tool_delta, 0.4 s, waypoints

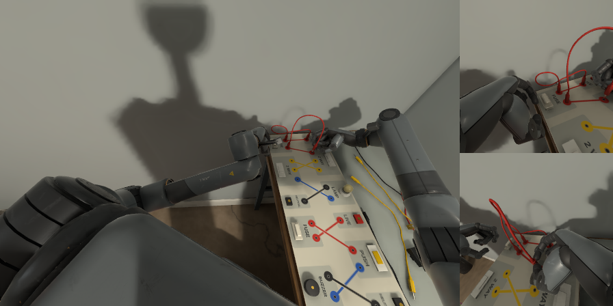R 310 517 420, -76 59 -27, -20 18 96, 0, tips 17 36 108, 25 57 109, 6 45 63, -14 43 56. L 135 515 427, 49 87 7, 3 7 -100, 9, tips 17 -28 107, 26 -65 109, 6 -43 75, -13 -40 67. Base. Head 28 52. Camera 1392, -1 79 61, 100 2 0

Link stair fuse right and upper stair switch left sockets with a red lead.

R492503502500499500501t501505498i499494496m500500500r500500500 L500500500500500500499t500500500i500500500m500500500r500500500 B500500500
